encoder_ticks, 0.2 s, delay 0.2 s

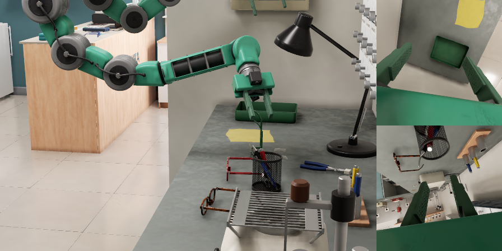R joints -6 25 29 52 -12 -108 -75, 659 -340 195, 28 -70 -66, 94 34 4, 41. L joints 20 55 57 10 146 142 -156, 639 376 442, 27 -27 -92, -96 -4 -27, 104. Torso joints 396. Camera 741 -1937 608, -17 95 -27, 98 18 -1
1977,2334,2377,2639,1914,819,1200,41,2273,2677,2692,2157,3708,3668,278,104,396

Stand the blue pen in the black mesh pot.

1968,2403,2492,2584,2269,498,1320,99,2272,2677,2692,2158,3708,3668,279,104,396
